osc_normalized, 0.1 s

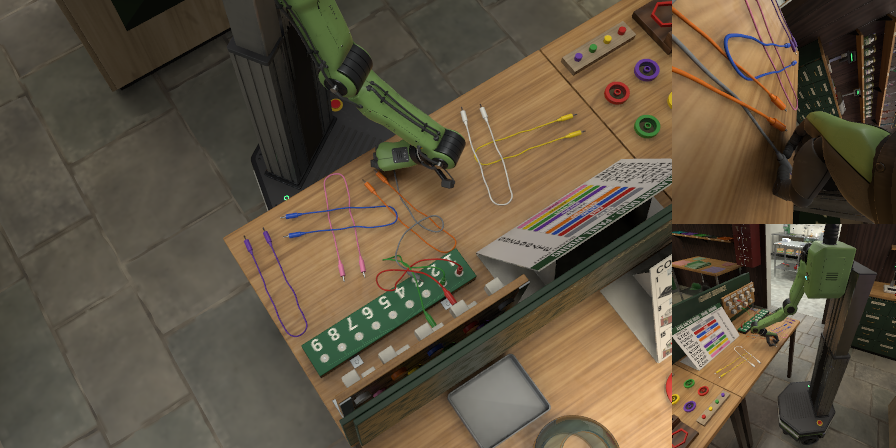R 272 -177 820, -31 42 -85, -81 -59 1, 4, tips 17 31 106, 19 57 107, 6 43 74, -10 40 67. Base. Camera 596 -936 2512, -20 30 -93, 90 43 -6

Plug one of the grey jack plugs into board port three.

[0.003, 0.001, 0.020, 0.000, 0.000, 0.000, 0.94, 0.000, 0.000, 0.000, 0.003, -0.007, 0.000, 0.000, 0.000, 0.000, 0.000, 0.000, 0.000, 0.000, 0.000, 0.000]
